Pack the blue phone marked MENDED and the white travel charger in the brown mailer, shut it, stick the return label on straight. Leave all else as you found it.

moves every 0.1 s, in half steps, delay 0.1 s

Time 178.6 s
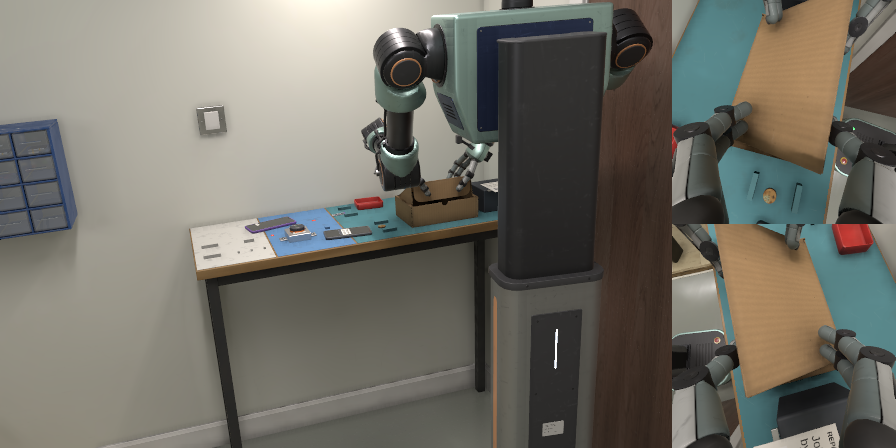C519 R582636728442581501495495600082t500448646i512545647m488549647e631587649 L550636719550581530545505411080t500551645i512457647m488451646e529597623

R503518488506502501500t500502500i500502500m500499500 L501520488504500501500t500497501i500497501m500503501
R503518488504502501500t500499500i500505500m500501500 L501518488502500500500t500501500i500493500m500500501
R504514491496500499500t500497500i500507500m500503500 L502516490496500499500t500503500i500490500m500497500
R504510493492500498500i500506500 L502512492492498498500m500498500
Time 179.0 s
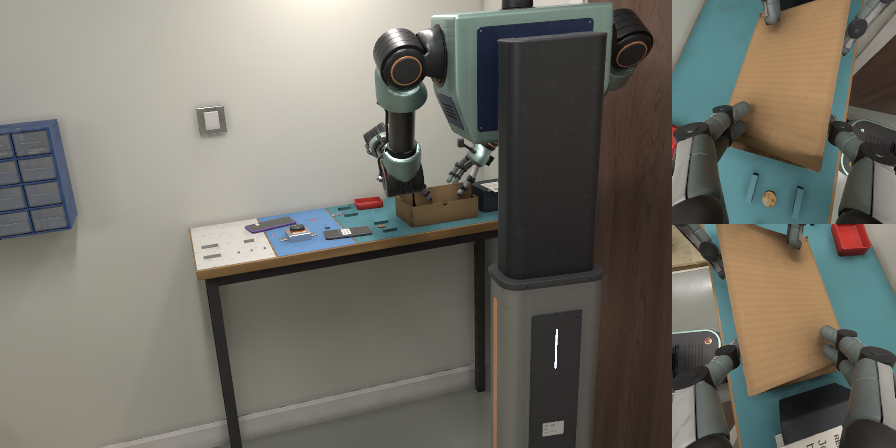C519 R582638726441581505495491599088t500447646i512549647m488553646e631590645 L551638717549580533545510411087t500554645i512452647m488448646e530599620

R503508495490502498500 L502510492488498497500t500501500
R502506492490502498500 L502508490488498497500m500500501
R502502490490500498500 L502504490490500498500
R503500488490500498500m500498501 L503502488492500498500m500502501
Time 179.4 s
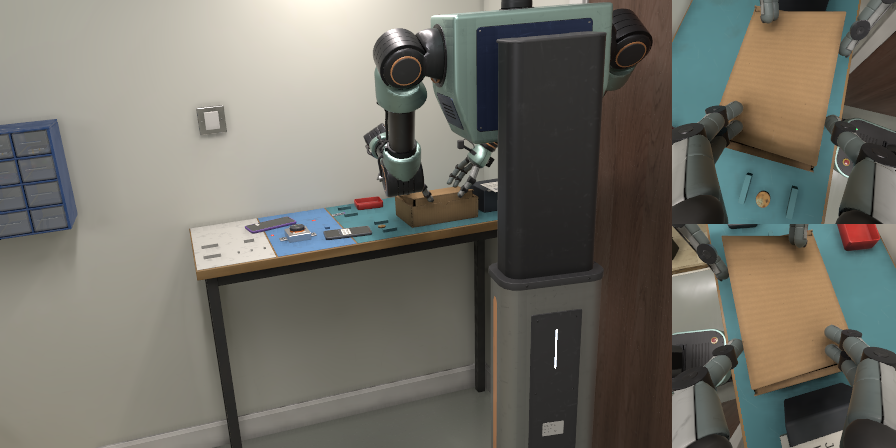C519 R582639725442581501495496600091t500446646i512552647m488556646e631590646 L551639716550582530545505411092t500554645i512447647m488444646e530599620

R503494486496500499500 L503494486m500503501
R505488481m500495501 L505488481499500498500m500505501
R505484468504502501500m500495501 L510486467504500499500m500506501
R510484459508502502500m500497500 L512486458508500502500m500502500
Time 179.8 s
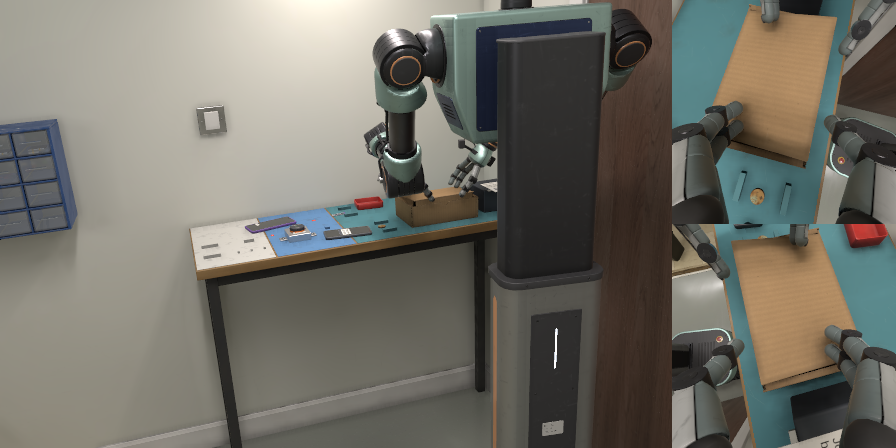C519 R583638721442582501496496600090t500446646i512552647m488553647e631593642 L552638713550581529545504411090t500554645i512447647m488447647e531600617

R510494459508500502500m500500499 L511494462506500501500
R507504469 L509504471504500501500
R504514484m500501500 L504516482
R502522492 L502522490m500499500
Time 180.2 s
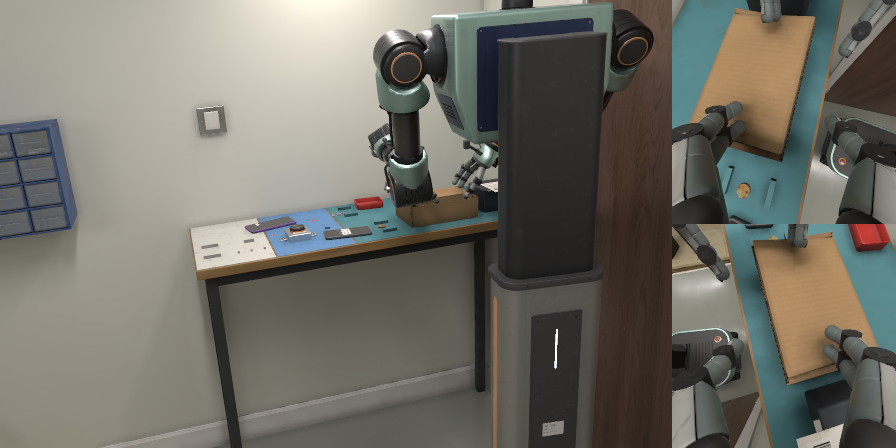C519 R585638715442581504496492600090t500446646i512552647m488552646e632597634 L554638707549581532545508411090t500555645i512447647m488448647e534603610

R501522494 L502524492500500500500
R502520492 L502524492
R501514494 L501516494
R501510494500500500500 L499510494m500501500
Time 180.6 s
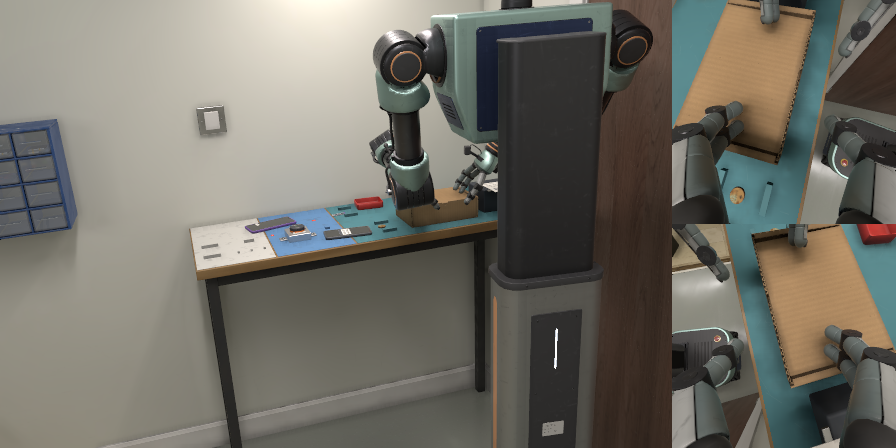C519 R585641714441581504496492600091t500446646i512552647m488554647e632598633 L554641706549580533545509411091t500555645i512447647m488445647e534604608

L499510496
Lm500503500
Lm500504500
Rm500497501
R500506498 Lm500504501
R500500498498500500500m500496501 L499502498498498500500
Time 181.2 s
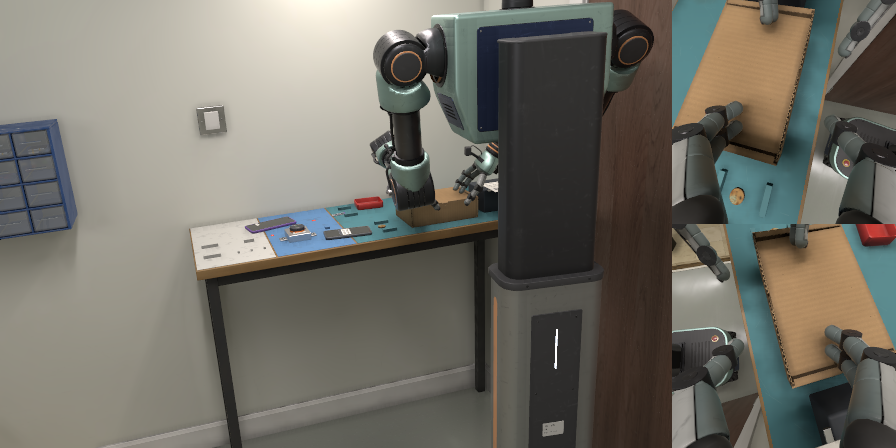C519 R585642714441581505496490599091t500446646i512552647m488555646e632598633 L554642706549580534545510411091t500554645i512447647m488445646e534604608

R500492498500500502500 L499494496500498500500m500505501
R501476496505500503500 L499478496504500501500m500505501
R501460496510500502500m500498500 L499460496510502502500
R499452494514500503500m500501500 L492450490515504508500m500499500
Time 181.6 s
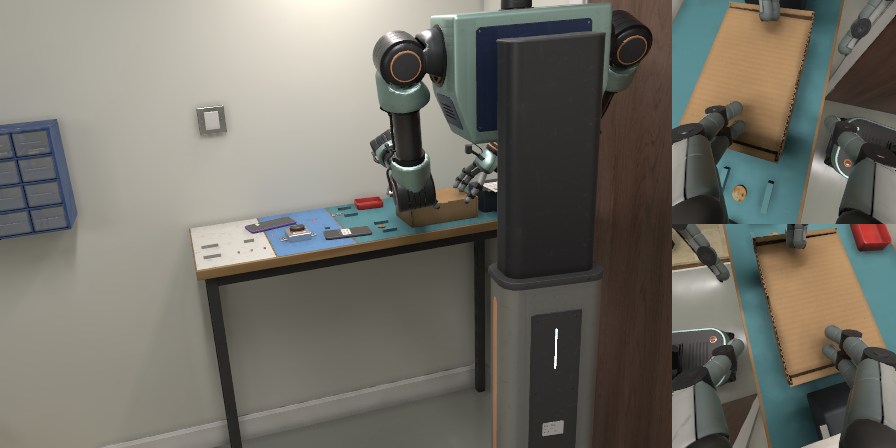C519 R585638714440580508496487599089t500446646i512552647m488551647e632599631 L554638706548580537545514412089t500554645i512447647m488450647e535604606

R499456494514500503500 L481454483515510514500
R499466496509500504500 L463464475515518522500m500497500
R500478500505500503500 L447472471514524528500
R500488500 L442484468511526529500
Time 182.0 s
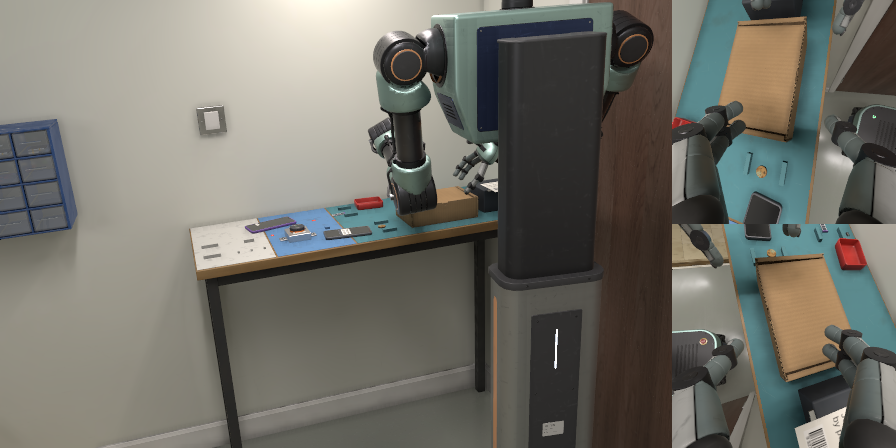C519 R585631714438577514496479598090t500446646i512552647m488552647e632600628 L547630701541582541531529410090t500555645i512447647m488447647e533606602

L446492469508526529500
L459496474505520522500
L474496481505514514500
L488498489502506507500
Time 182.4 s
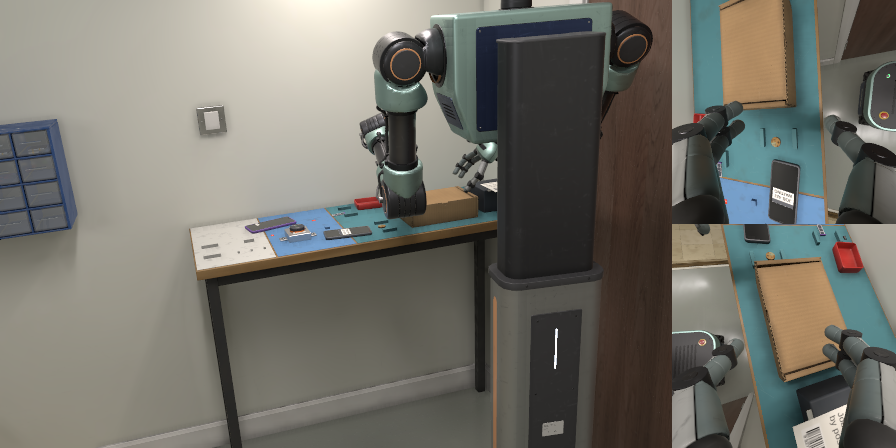C519 R585630714438577514496479598090t500446646i512552647m488552647e632600628 L538629696534586539513537408090t500555645i512447647m488447647e528606599

hold
hold
hold
hold
B500502499
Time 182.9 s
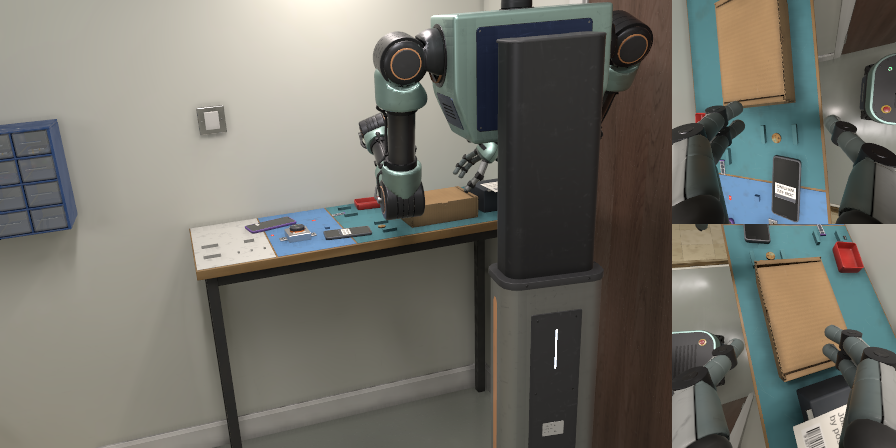C519 R585630714438577514496479598090t500446646i512552647m488552647e632600628 L537629696533586539512537408090t500555645i512447647m488447647e527607599

B501510497
B503521495
B505532492
B507542489
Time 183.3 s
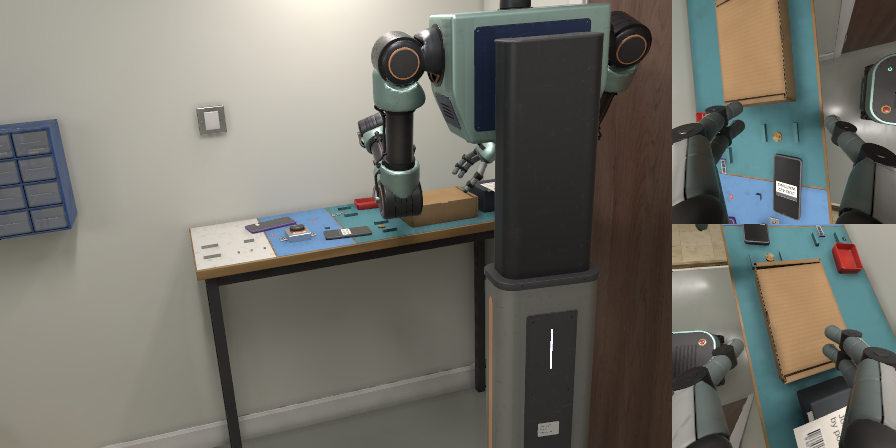C519 R582630714438577515497479598090t500446646i512552647m488552647e625600628 L534629696533586539511538408090t500555645i512447647m488447647e520607600

B508552486
B509559484
B509563483
B510566483
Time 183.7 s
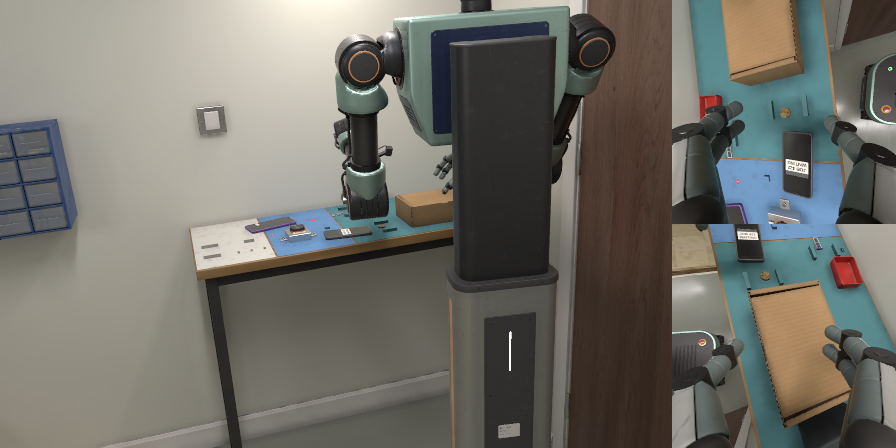C519 R564630715439577517501479598090t500446646i512552647m488552647e604600627 L516629700535586537507537408090t500555645i512447647m488447647e498606604

B511570482
B511569481
B510565482
B510564483
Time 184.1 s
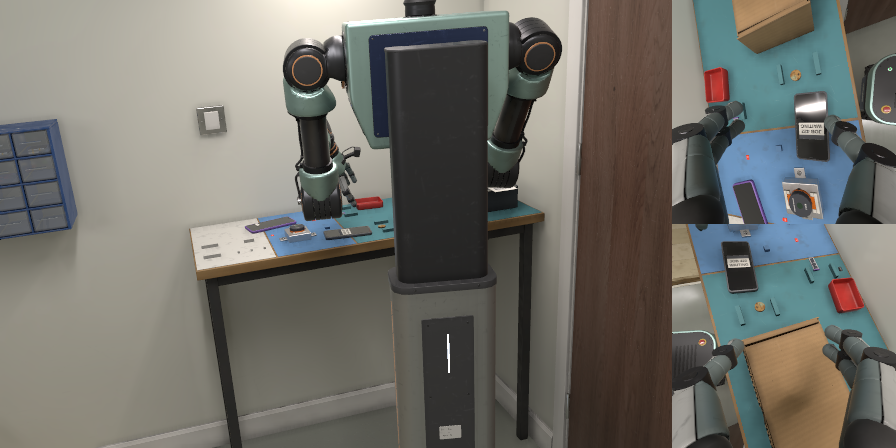C519 R546630717440577520506479598090t500446646i512552647m488552647e585600627 L496629704537586536503537407090t500555645i512447647m488447647e478606608

B509558485
B508550487
B506540489
B504530492
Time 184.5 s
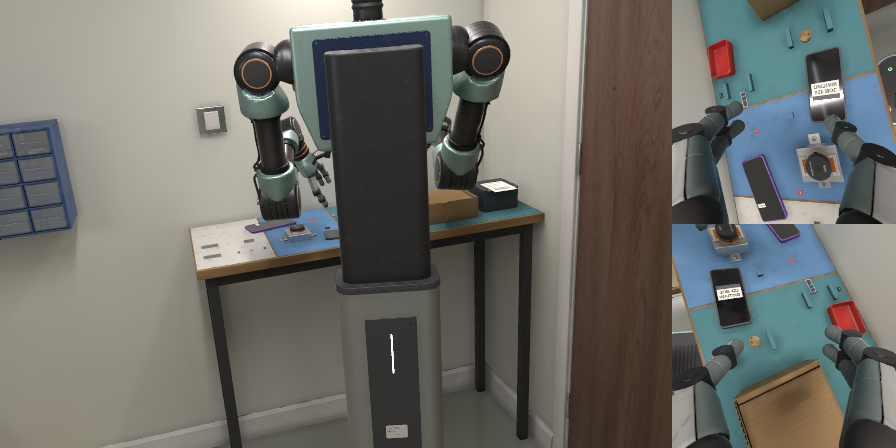C519 R525630720441578523511479597090t500446646i512552647m488552647e559600628 L475629709539586534498537407090t500555645i512447647m488447647e451607615

B503520495
hold
hold
hold
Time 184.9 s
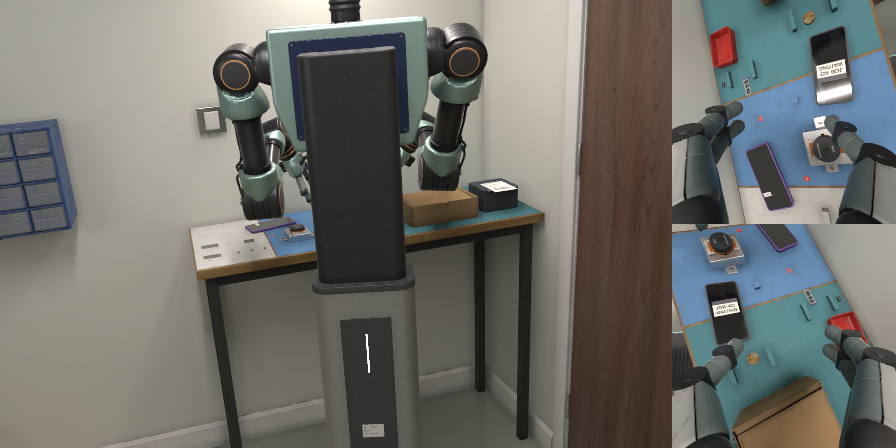C519 R520630721441577524512479597090t500446646i512552647m488552647e554601629 L470629711539586533497537407090t500555645i512447647m488447647e446607617

hold
hold
hold
R511496496502500499500t500508500i500494500m500494500
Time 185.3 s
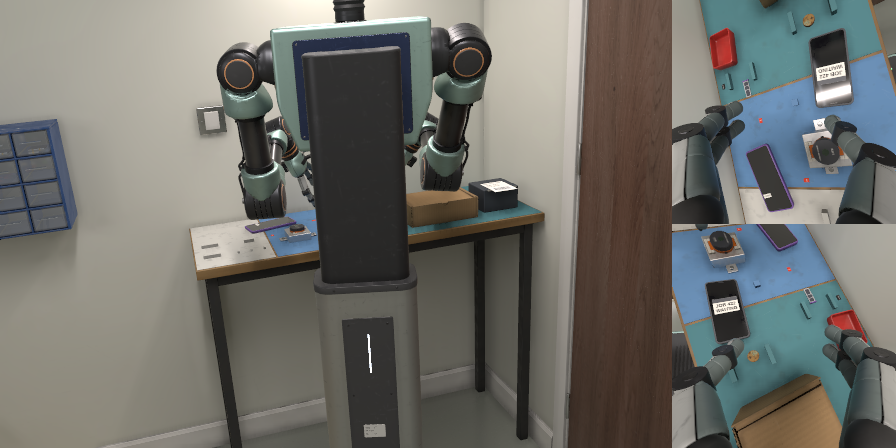C519 R521630721441577524512479597090t500446646i512552647m488552647e554600629 L471629711539586533497537407090t500555645i512447647m488447647e446607617

R530494495505500495500t500512500i500489500m500490500
R556492491510500492500m500490500
R579488488517500490500t500507500i500489500m500489500
R598486484520500486500t500504500i500489500m500489500
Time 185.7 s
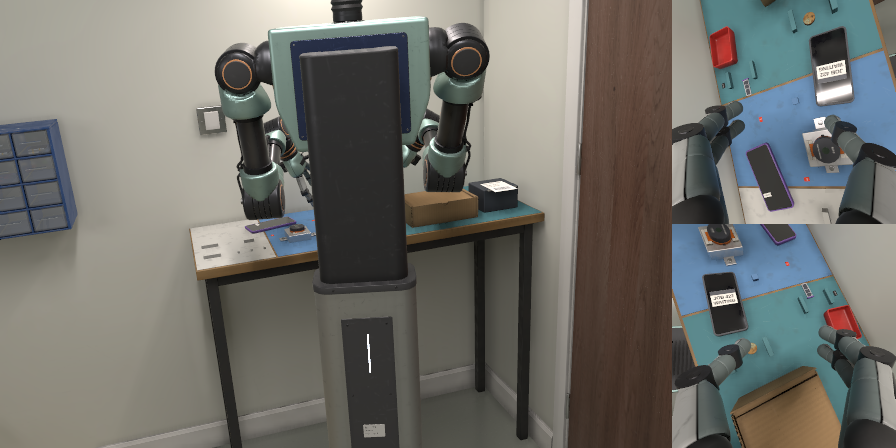C519 R527629720444578527511475596072t500455646i512544647m488545647e558602627 L471629711539586533497537407090t500555645i512447647m488447647e446607617

R613484484523500483500t500504500i500488500m500488500
R617482485525500481500t500506500i500488500m500488500
R617484485525500481500t500511499i500487499m500487499
R617488485525500483500t500512499i500487499m500487499
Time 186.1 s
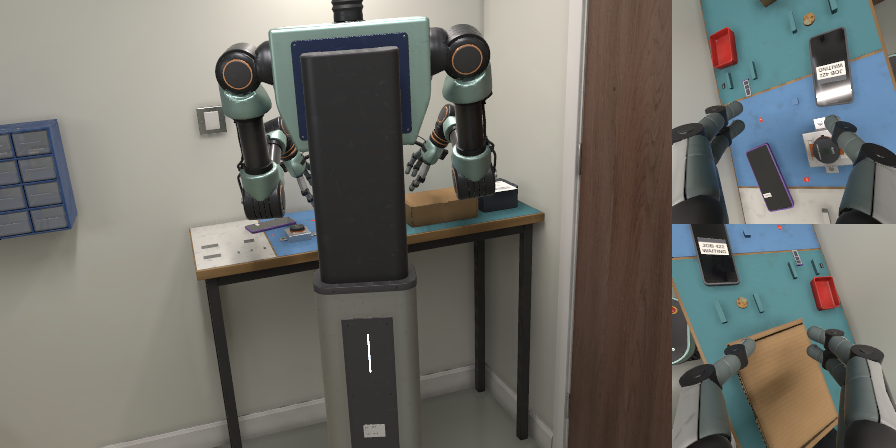C519 R553626717454579541507457590052t500462646i512530647m488530647e581603616 L471629711539586533497537407090t500555645i512447647m488447647e446607617

R617492483525500483500t500512500i500494500m500494500
R619500483525500481500t500512500i500495500m500495500
R619506483525500481500t500502500
R619514483525500483500t500504499i500493499m500493499
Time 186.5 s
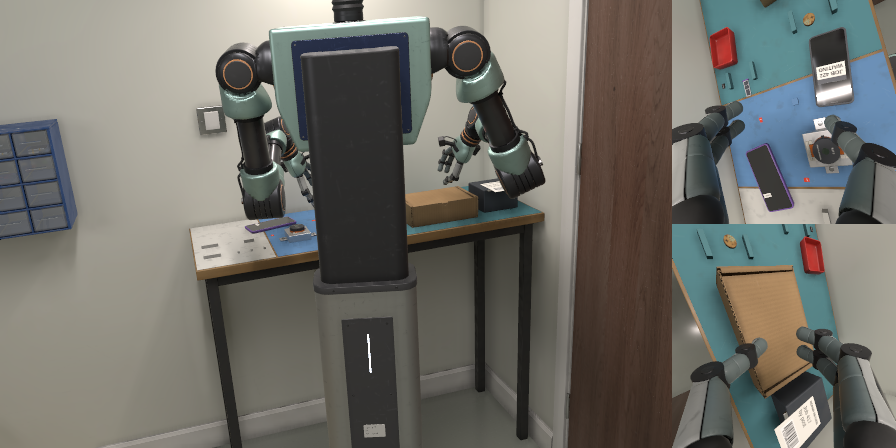C519 R578625715464576555500441581028t500476646i512521647m488521647e606596603 L471629711539586533497537407090t500555645i512447647m488447647e446607617

R619518483525500483500t500501500i500499500m500499500
R619520485525500481500t500505499i500498499m500498499
R615520484525502481500t500502500i500502500m500501500
R602518485523502483500i500499500m500499500
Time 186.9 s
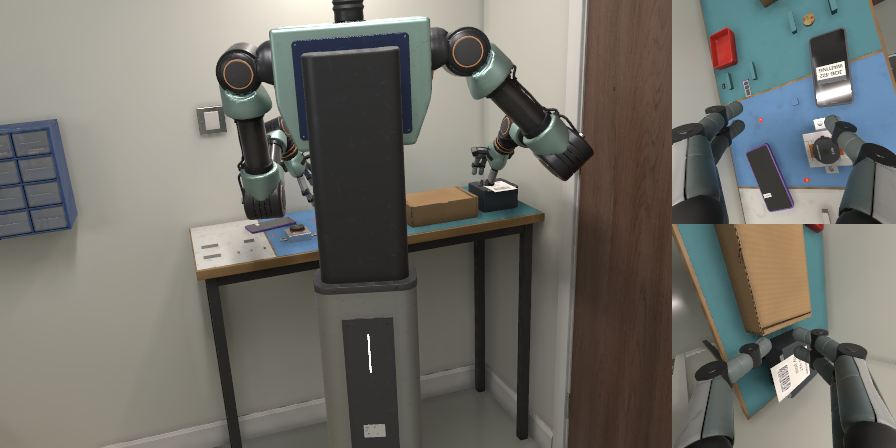C519 R600629712472570566492430571023t500478645i512518646m488518646e620585594 L471629711539586533497537407090t500555645i512447647m488447647e446606617

R587514488520500486500t500503499i500497499m500497499
R563508493514500491500t500501500i500500501m500499500
R538504495510502494500t500504499i500498499m500498499
R517500496t500499501i500503501m500503501
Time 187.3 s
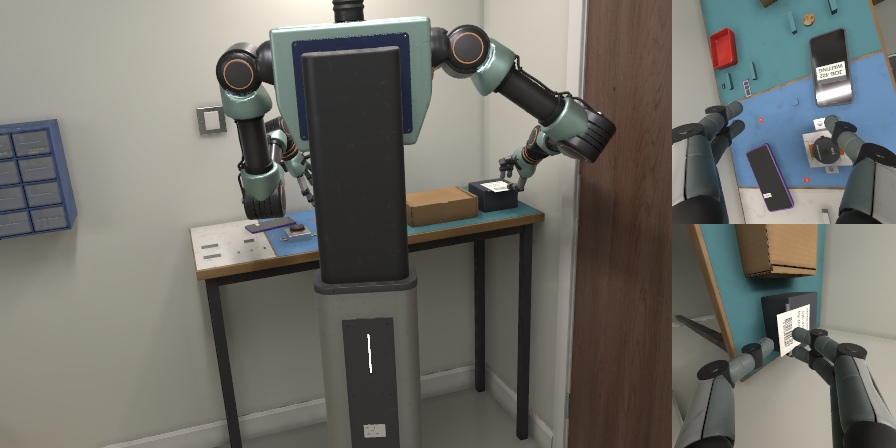C519 R619632710479563575485422561019t500480644i512516646m488516646e628576589 L471629711539586534497537407090t500555645i512447647m488447647e446606617

Rt500499501
R499498498500500498500
hold
hold
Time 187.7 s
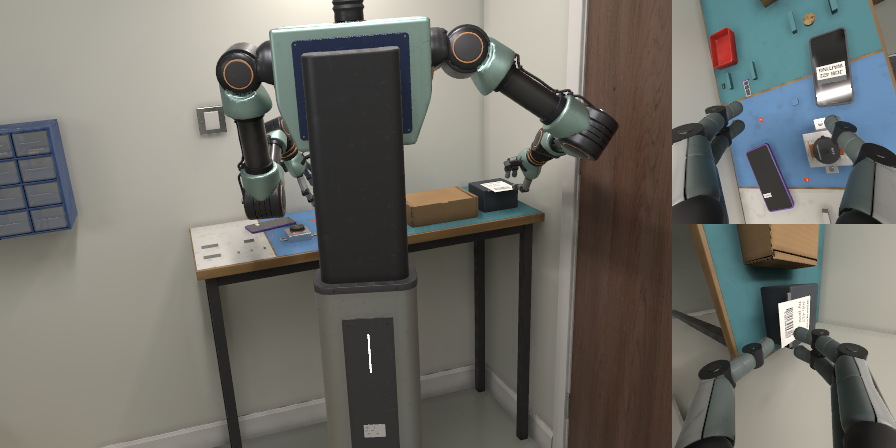C519 R622632710480562576485421560022t500480645i512519647m488519647e628575589 L471629711539586534497537407090t500555645i512447647m488447647e446606617

hold
hold
R497496497
R495496497
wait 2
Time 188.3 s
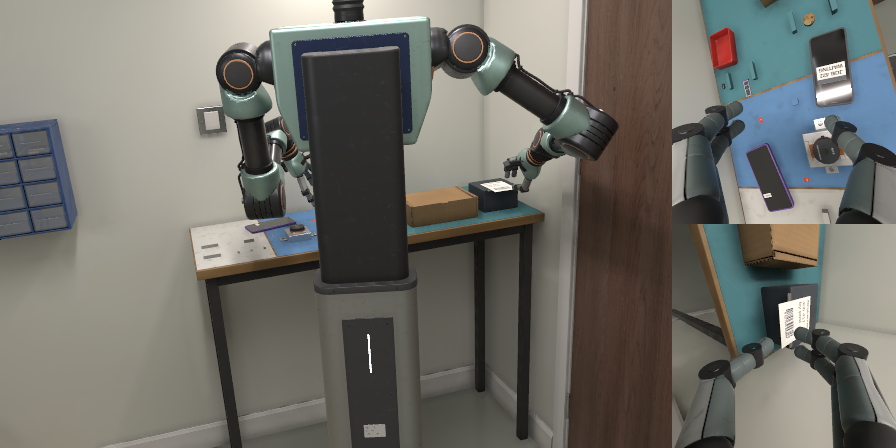C519 R621632710481562576484421560022t500480645i512519647m488519647e628575589 L471629711539586534497537407090t500555645i512447647m488447647e446606617

hold
R498504501504500501500
R496514507510500502500
R494526515519498507500
R495536521525498508500t500504500i500496500m500496500
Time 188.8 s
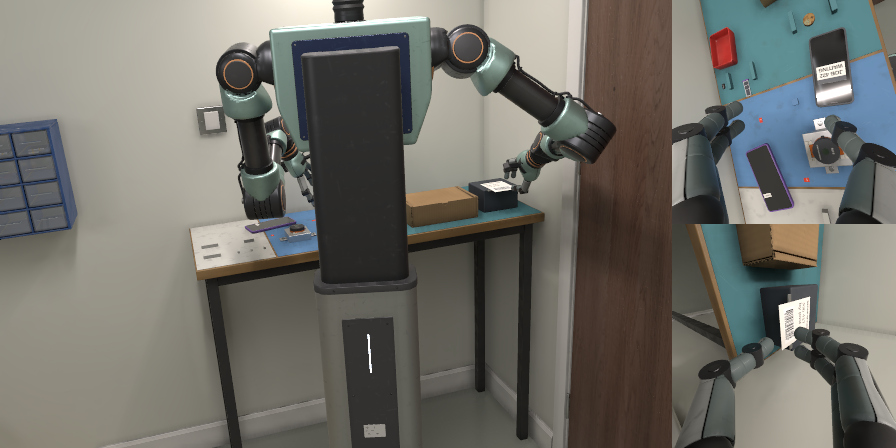C519 R621635711479558579485418556022t500480645i512519647m488519647e624580589 L471629711539586534497537407090t500555645i512447647m488447647e446606617

R494536525525500506500t500503499i500498499m500498499
R492530527522500503500t500506498i500495498m500495498
R489518528514500501500t500501500i500499500m500499500
R490506526t500503500i500498500m500498500
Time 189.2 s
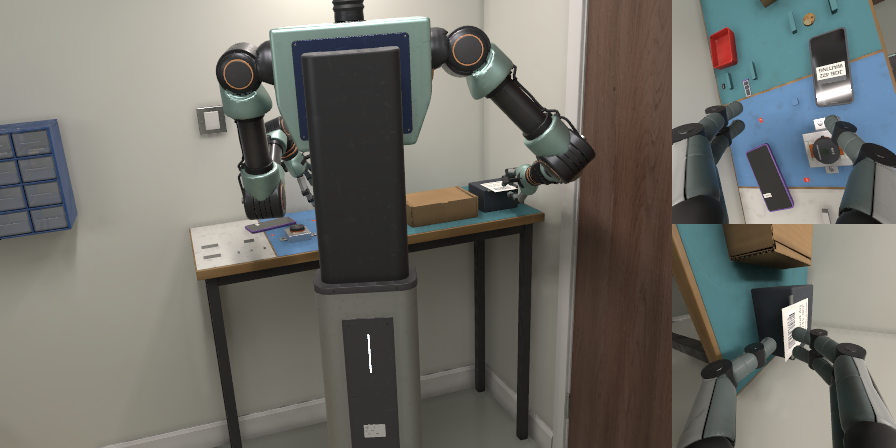C519 R620642717477543587489410542015t500484644i512516645m488516645e615590594 L471629711538586534497537407090t500555645i512447647m488447647e446606617

R492500523t500500501i500499501m500499501
R494500517t500503501i500496501m500496501
R495498511t500503501
R497498503t500504500i500495500m500495500
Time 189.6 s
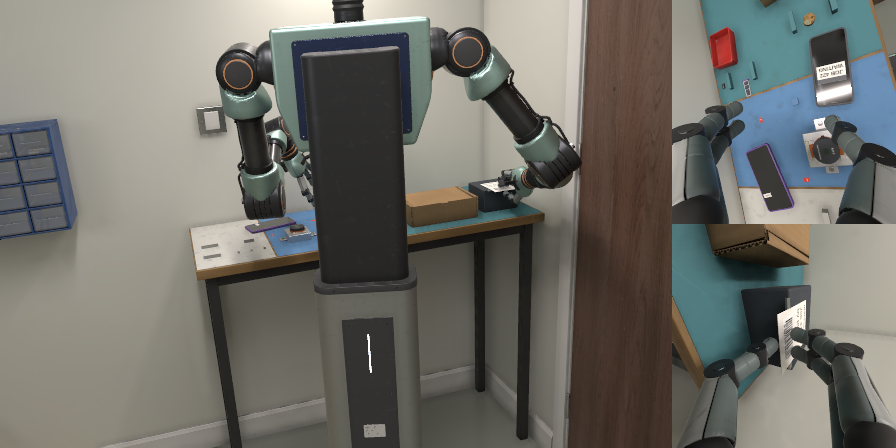C519 R619642722477542588489409541011t500486645i512514647m488514647e612592598 L471629711539586534497537407090t500555645i512447647m488447647e446606617

Rt500505500i500494500m500494500
Rt500505500i500494500m500494500
Rt500505500i500495500m500495500
Rt500501499i500499499m500499499
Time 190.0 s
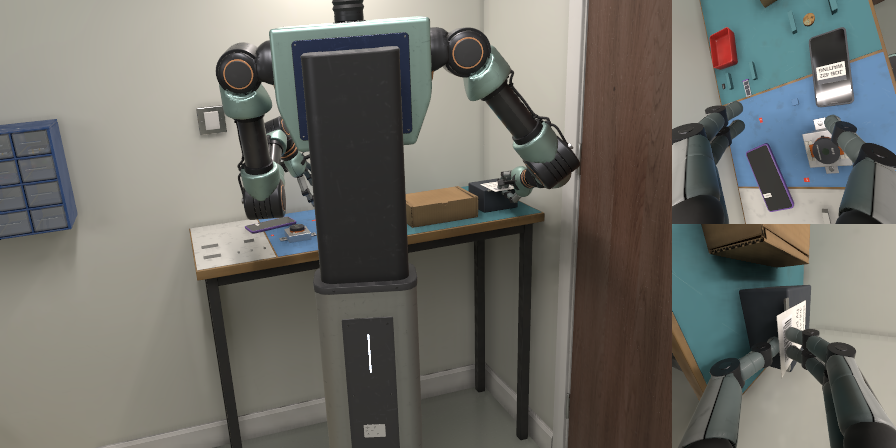C519 R618642722477543587489409541001t500490646i512508647m488508647e612592598 L471629711539586534497537407090t500555645i512447647m488447647e446606617

R498498500t500504498i500497498m500497498
Rt500507496i500494497m500494497
R499496498t500508496i500493497m500493497
R499492498
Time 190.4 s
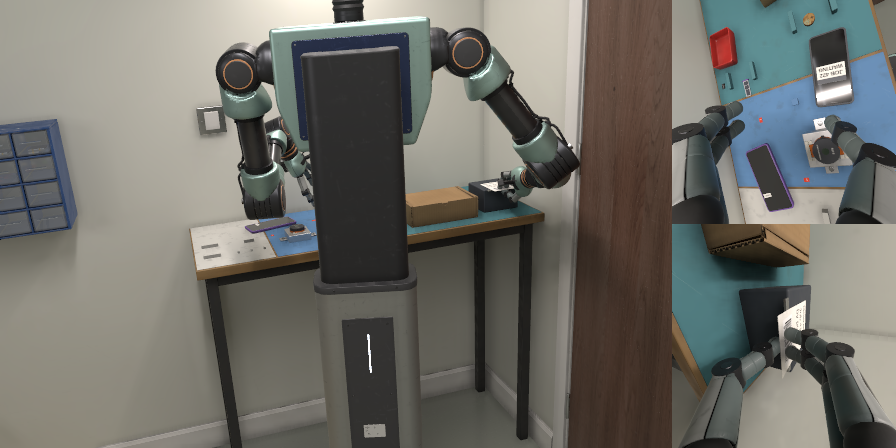C519 R618642723477542588489409541000t500492645i512508647m488508647e612592598 L471629711539586533497537407090t500555645i512447647m488447647e446606617

R499488498
R499480498
R499470496
R499456496t500506498
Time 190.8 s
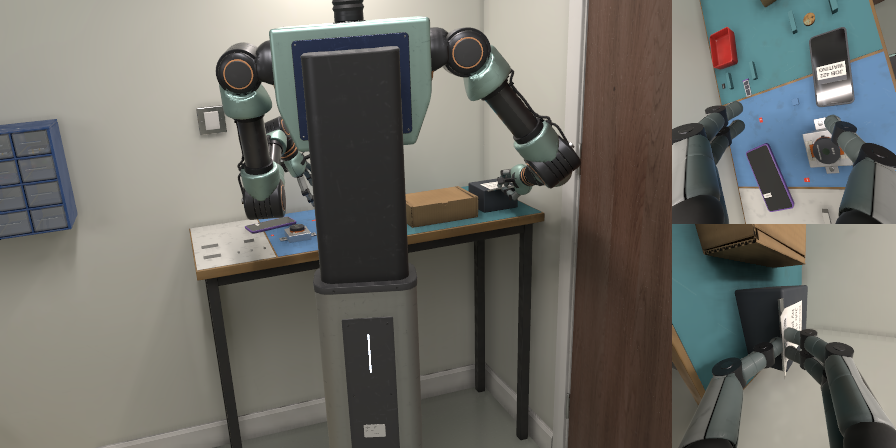C519 R618640723477542588489409541000t500493644i512507646m488507646e614590597 L471629711539586533497537407090t500555645i512447647m488447647e446607617

R495448495
R479446495t500505498
R460450497
R433466494
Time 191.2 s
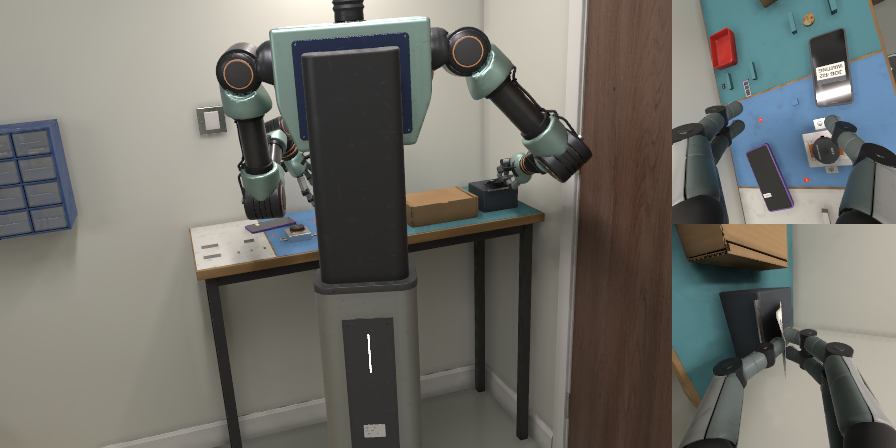C519 R616630722477543587489410541000t500493644i512507646m488507646e618587594 L471629711539586533497537407090t500555645i512447647m488447647e446606617

R411480493
R391492490
R385496491500498500500
R381498490
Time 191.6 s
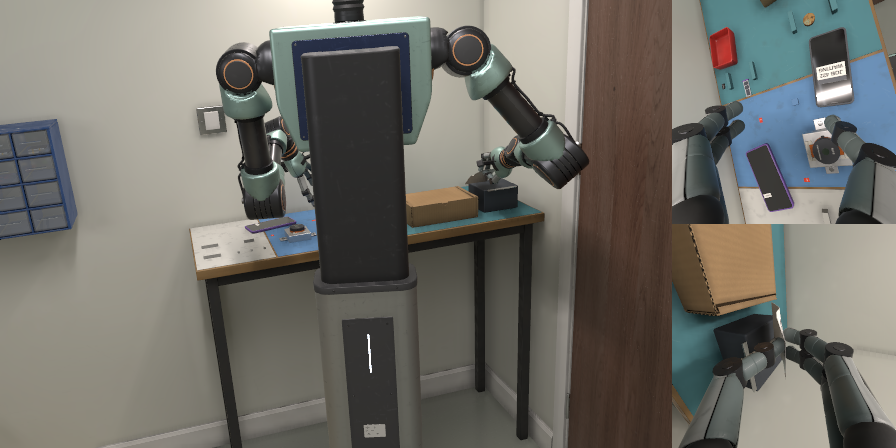C519 R597627721477542588489409541000t500493644i512507646m488507646e609594591 L471629711538586533497537407090t500555645i512447647m488447647e446606617

R383498491
R398500490
R412500491500498500500
R438498493
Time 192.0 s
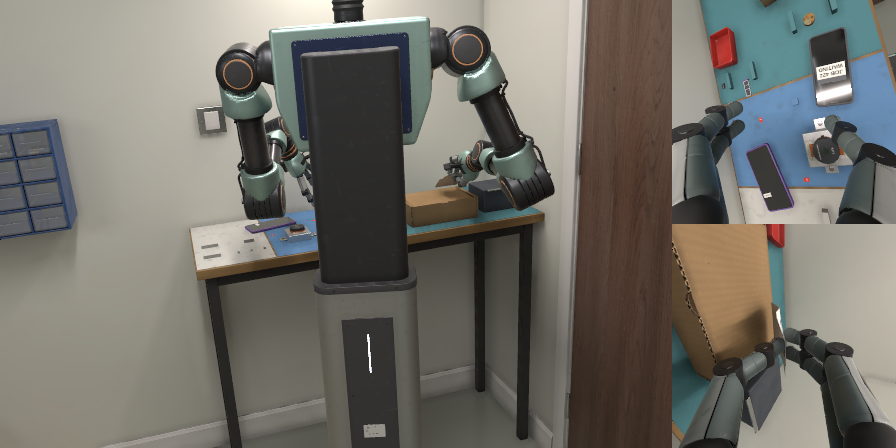C519 R577627720476542587489409541000t500493644i512507646m488507646e593602589 L471629711539586533497537407090t500555645i512447647m488447647e446606617

R462498495
R480498497
hold
hold
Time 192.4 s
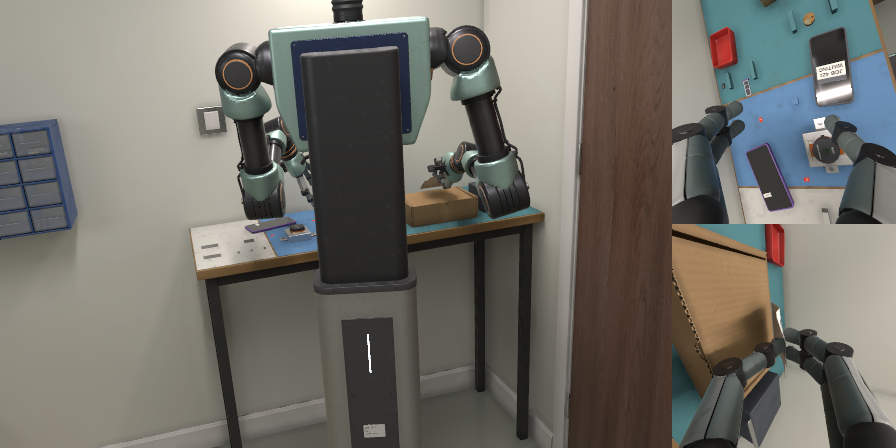C519 R567627719476543587488409541000t500493644i512507646m488507646e583606589 L471629711539586534497537407090t500555645i512447647m488447647e446606617

hold
hold
R500498498
R500500498
hold
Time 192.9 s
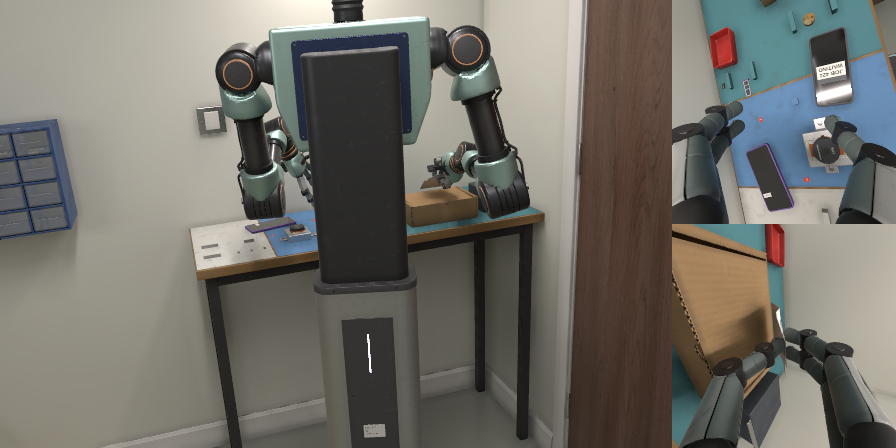C519 R567627719476542587488409541000t500493644i512507646m488507646e583606589 L471629711539586534497537407090t500555645i512447647m488447647e446606617

R500498498
hold
hold
R499508498
R499518496
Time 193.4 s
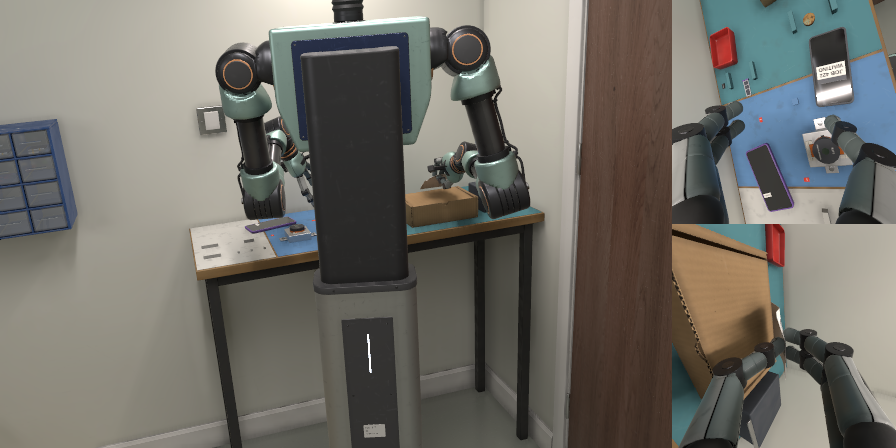C519 R567628719476542587488409541000t500493644i512507646m488507646e583606589 L471629711539586534497537407090t500555645i512447647m488447647e446606617

R499526494
R502530492
R502530490
R503526488
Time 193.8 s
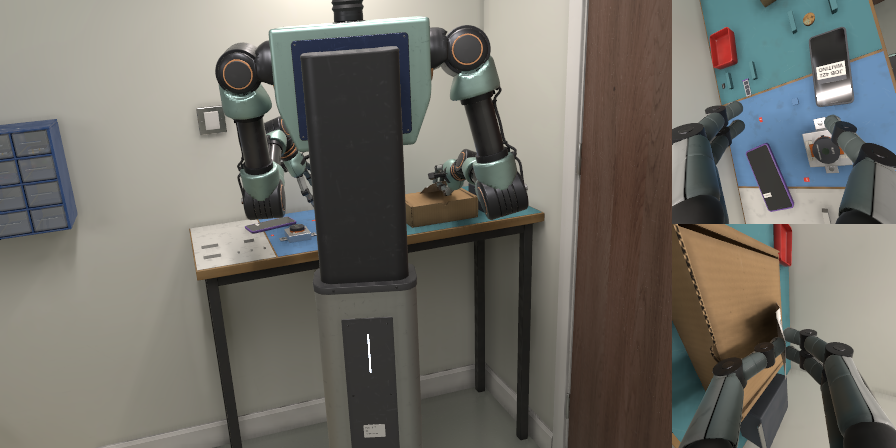C519 R568633719475542587488409541000t500493644i512507646m488507646e582606588 L471629711539586534497537407090t500555645i512447647m488447647e446606617

R501520488498500500500
R500514492494500499500t500504499i500495498m500495498
R498506500483500494500t500501499i500498499m500498499
R499498506473500492500t500499500i500501500m500501500
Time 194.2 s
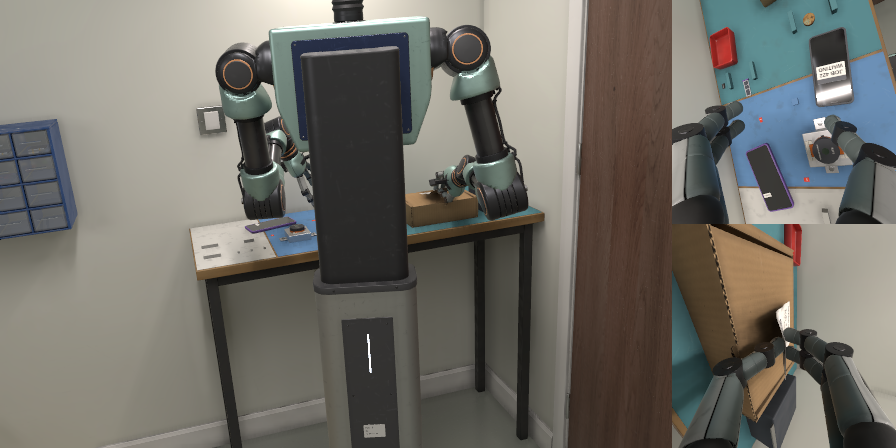C519 R568637717476545586488411544000t500493644i512507646m488506646e582606587 L471629711539586534497537407090t500555645i512447647m488447647e446606617

R498496508467500490500t500498500i500502500m500503500
R498498508465500490500t500497500i500504500m500504500
R496496507464502489500t500495500i500505500m500505500
R497498505464502489500t500488500i500510500m500510500
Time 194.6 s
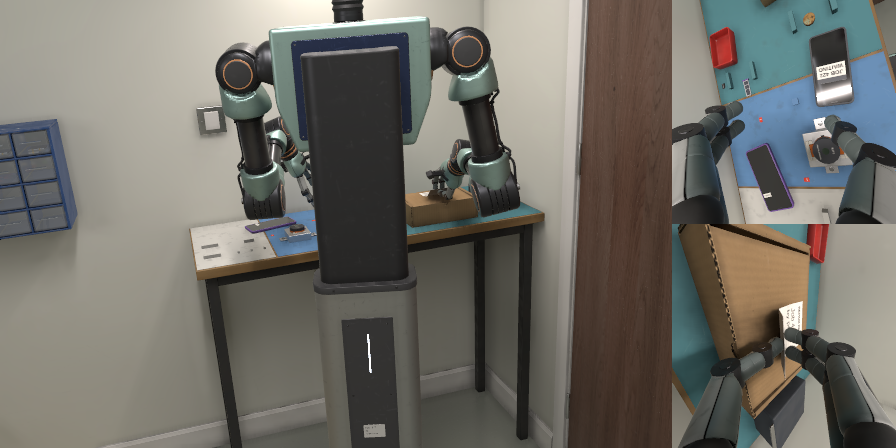C519 R567638719480568571481427566003t500490644i512510646m488510646e579607598 L471629711539586534497537407090t500555645i512447647m488447647e446606617

R499498506464500489500t500487501
R498498508463500491500t500487501
R498498508462500489500t500491501
R496500507464500489500
